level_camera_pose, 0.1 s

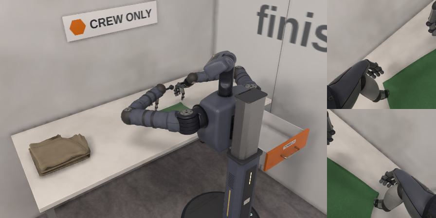R 72 982 1807, -6 99 9, -57 -11 81, 48, tips 15 15 124, 21 78 125, 4 79 126, -13 79 122, -27 81 109. L -111 981 1679, -6 99 9, 55 11 -83, 47, tips 15 -16 124, 21 -78 126, 4 -79 125, -13 -79 122, -28 -81 109. Base. Camera 1877, -2 51 86, 100 4 0
R518745702494599509443489581048t500500500i500500500m500500500r500500500l500500500 L472745670494599509555511417047t500500500i500500500m500500500r500500500l500500500 B500500500

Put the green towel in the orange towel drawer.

R522746696493599510443488581048 L476745664494599510555512417047
